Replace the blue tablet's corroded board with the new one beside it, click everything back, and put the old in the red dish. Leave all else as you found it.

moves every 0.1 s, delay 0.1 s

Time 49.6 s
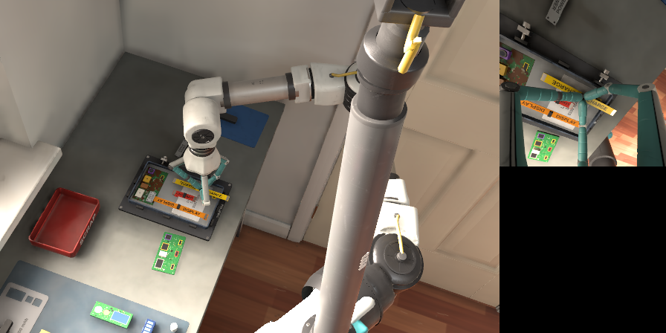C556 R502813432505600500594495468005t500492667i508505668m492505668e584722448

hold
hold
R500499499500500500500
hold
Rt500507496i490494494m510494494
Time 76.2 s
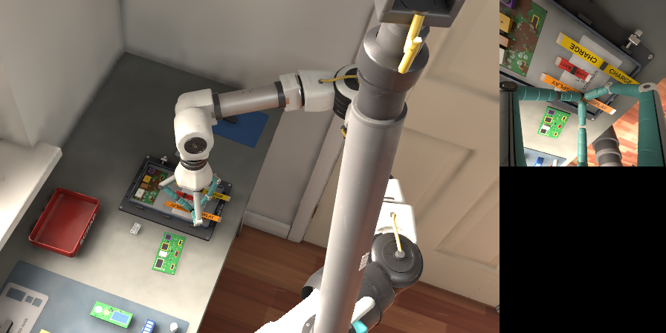C556 R497813417504599487595492470009t500490666i510505668m490505668e579727448

hold
Rt500495501
Ri501501499
R500497498
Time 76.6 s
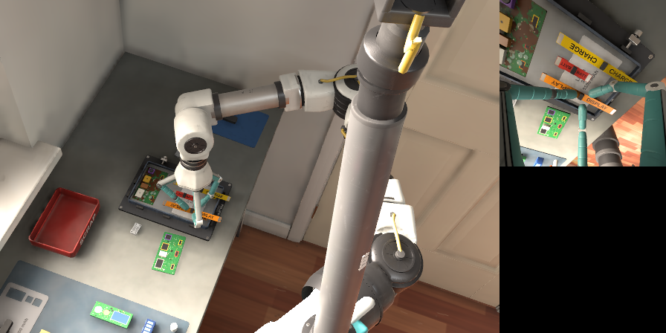C556 R497813417504599487595492470024t500482667i517509668m484509668e579727448

R500494498
R497490500501503500500
R491486502502507500500
R482487505504515501500e489488498
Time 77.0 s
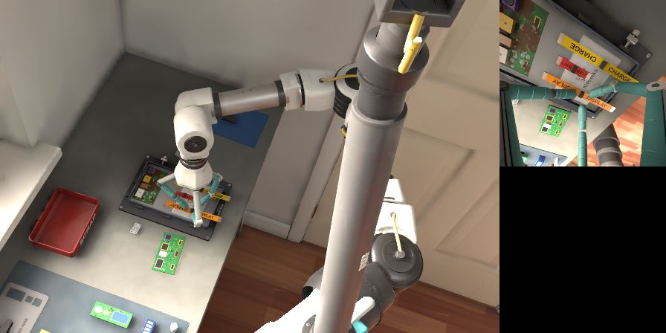C556 R497811417504599487595492469024t500482668i516509667m484509668e579726448

R473491507505524501500
R466496510506532502500
R460498512506536503500
R458498513506538505500
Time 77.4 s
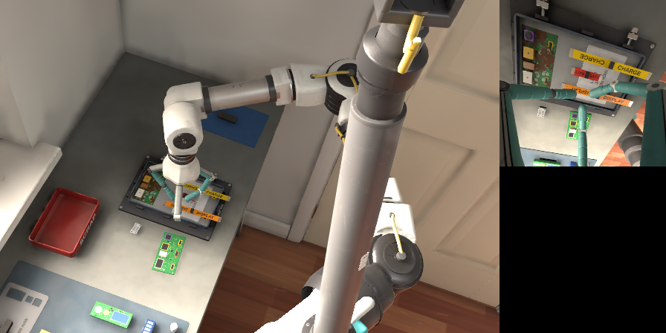C556 R487809420499600492581496442024t500482668i516509667m484509668e574722447

R457498512505538506500
R459499512504538506500
R461499511503536506500
R467499510503530506500
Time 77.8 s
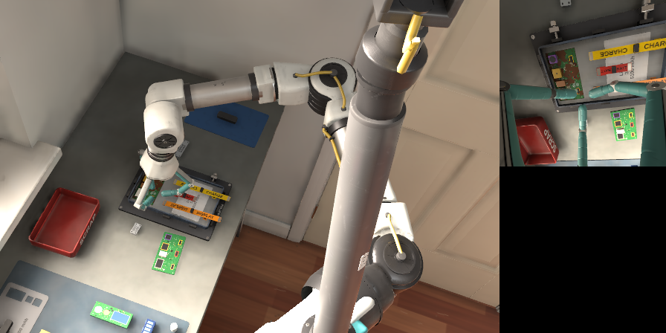C556 R472809425492600500547504412024t500482668i516509667m484509668e564721445

R476499507502521505500
R486499504501513503500
hold
hold
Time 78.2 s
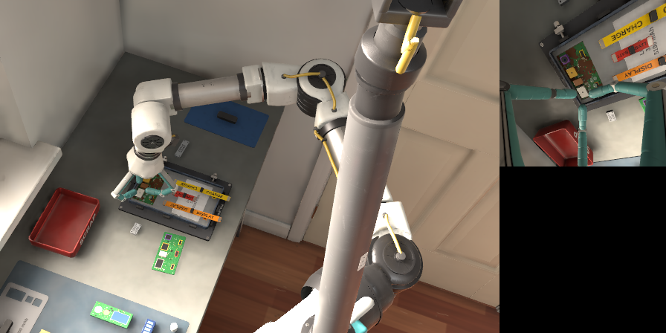C556 R463809429487599505523507403024t500482668i516509667m484509668e558720444

hold
hold
R500504498501500500500e500500500
R500508498
R500512498
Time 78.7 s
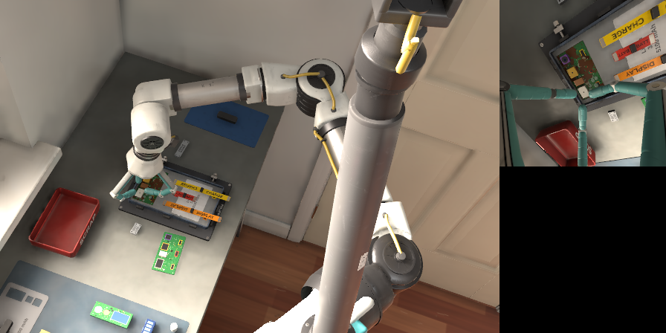C556 R463810429487599505523508403024t500482668i516509667m484509668e558720444

R500513499
R500511499
R500508499
R500505499
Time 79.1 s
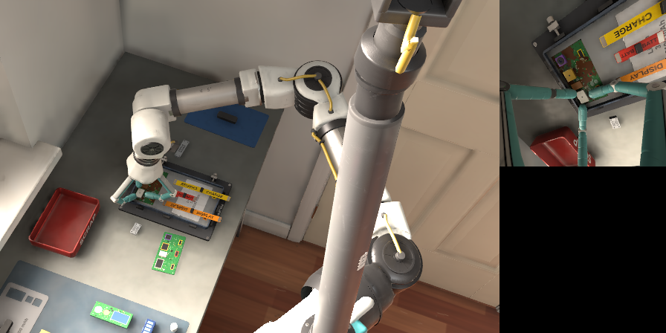C556 R463814428487599505523508403024t500482667i516509667m484509668e557722444

R500504499
Rt500498501
hold
Rt500497502
Ri500501501m499501500
Rt500497502
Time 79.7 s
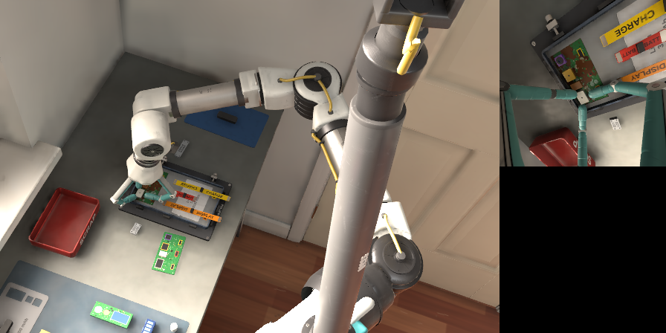C556 R463815428487599506523508403023t500482666i516509667m484509667e557722444

Rt500501501i498499501m502499500
Rt500504501i496498501m504498501
hold
Rt500504501i496498500m500500501
Rt500505500i496497500m500500499
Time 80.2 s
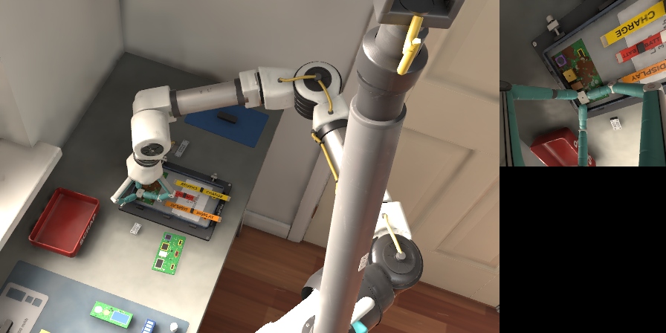C556 R463815429487599506523509403019t500484667i513507668m485509668e557722444

Ri496497500
Rt500505500i500499500
hold
Rt500503498i496497497m504497498
Rt500510494i487492492m512492493
Rt500516489i480488486m519488487
R501503497500500500500t500519488i478488485m522487486
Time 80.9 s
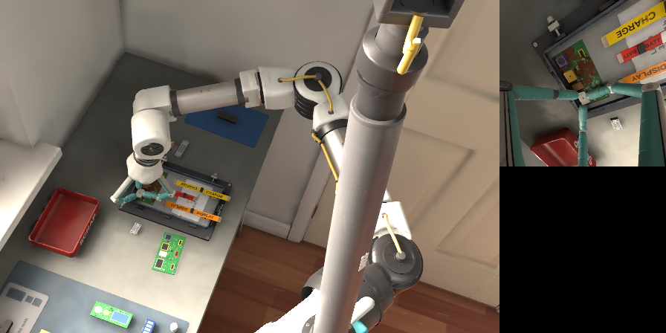C556 R463815429487599506522509403017t500485667i511506667m484509667e557722444

hold
R501502497t500518489i478488486
hold
R501501497
hold
R501500497
hold
R501499497
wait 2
R501498497
